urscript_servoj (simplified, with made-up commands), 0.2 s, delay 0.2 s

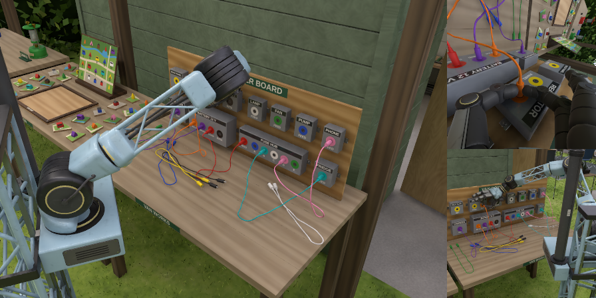R joints 4 58 62 91 1 31 -84, 623 610 266, -18 76 -62, -32 55 77, 6, tips 0 -18 159, 30 94 176, 0 11 161, -30 95 176. Torso joints 534. Base. Camera 178 -888 985, 29 79 -54, 94 -34 1
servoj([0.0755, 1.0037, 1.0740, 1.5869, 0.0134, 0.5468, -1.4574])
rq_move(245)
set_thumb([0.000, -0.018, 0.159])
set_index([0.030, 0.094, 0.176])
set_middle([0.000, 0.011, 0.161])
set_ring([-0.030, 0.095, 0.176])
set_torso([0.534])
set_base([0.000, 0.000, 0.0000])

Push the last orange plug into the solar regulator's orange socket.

servoj([0.0774, 1.0014, 1.0750, 1.5921, 0.0136, 0.5429, -1.4569])
rq_move(238)
set_thumb([0.000, -0.020, 0.159])
set_index([0.030, 0.094, 0.177])
set_middle([0.000, 0.013, 0.161])
set_ring([-0.030, 0.094, 0.176])
set_base([0.000, 0.000, 0.0003])
